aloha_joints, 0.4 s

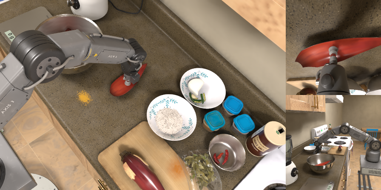R joints -8 56 -12 72 12 53 79, 652 10 920, 0 0 -100, 100 9 0, 40. Torso joints 554. Camera 229 -375 1839, 41 29 -86, 75 -65 14
[-0.140, 0.979, -0.205, 1.254, 0.209, 0.933, 1.382, 1.00, 0.554]

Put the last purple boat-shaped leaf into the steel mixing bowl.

[-0.137, 0.991, -0.203, 1.253, 0.211, 0.920, 1.379, 1.00, 0.554]
